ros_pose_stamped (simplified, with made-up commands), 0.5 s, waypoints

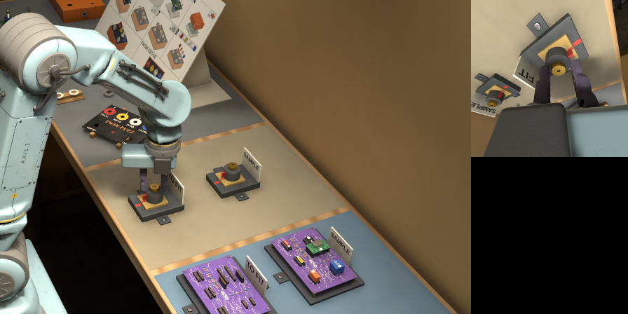R 412 64 61, 0 0 -100, -91 41 0, 28. Camera -133 -1016 1057, 44 67 -60, 87 -49 9
pose: {position: {x: 0.4124, y: 0.0641, z: 0.0605}, orientation: {x: 0.542, y: -0.840, z: -0.001, w: 0.002}}
gripper: {position: 0.0275}

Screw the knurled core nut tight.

pose: {position: {x: 0.4109, y: 0.0768, z: 0.0608}, orientation: {x: 0.895, y: -0.446, z: 0.000, w: 0.001}}
